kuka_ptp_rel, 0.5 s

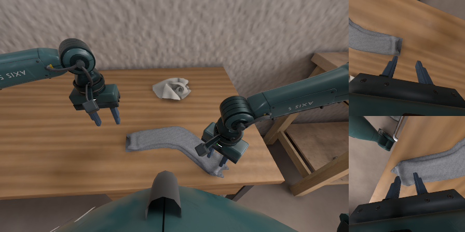R joints 103 40 -124 127 -98 64 -48, 335 -149 846, 1 0 -100, 72 70 1, 34. L joints 93 47 -93 108 -88 88 -115, 437 190 932, -1 0 -100, -7 100 0, 49. Torso joints 366. Base. Head -3 47. Camera 109 -4 1294, 68 -3 -73, -5 -100 0

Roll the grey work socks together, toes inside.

R: PTP_REL {A1 0.74, A2 -4.43, A3 1.45, A4 -4.76, A5 4.05, A6 -0.19, A7 -1.54}
R: GRIP(55.9)
L: PTP_REL {A1 0.18, A2 0.01, A3 0.12, A4 0.01, A5 0.19, A6 0.20, A7 0.00}
SET_torso({t1 -1.9})
